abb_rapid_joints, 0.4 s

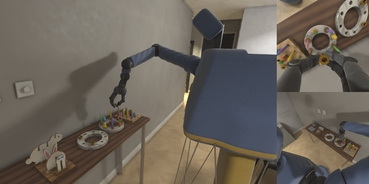R joints 108 36 -112 118 -68 -10 121, 750 -139 204, 31 3 -95, 63 74 23, 10, tips 0 -17 176, 15 15 178, -15 17 178. Torso joints 747. Base. Camera 138 944 659, 34 -90 -26, -93 -36 3
MoveAbsJ [108.3,36.4,-112.3,118.0,-68.4,-10.2,121.5], vmax, fine, tool0;
g_MoveTo 10.5;
Set_thumb [0.0,-17.0,176.0];
Set_index [15.2,15.0,177.6];
Set_middle [-15.2,16.9,177.8];
Set_torso [746.7];
Set_base [0.0,0.0,0.0];

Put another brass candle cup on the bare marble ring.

MoveAbsJ [106.9,27.0,-110.1,114.6,-68.7,-6.0,122.9], vmax, fine, tool0;
g_MoveTo 0.0;
Set_thumb [0.0,-14.0,175.1];
Set_index [15.2,12.4,176.7];
Set_middle [-15.2,14.8,176.3];
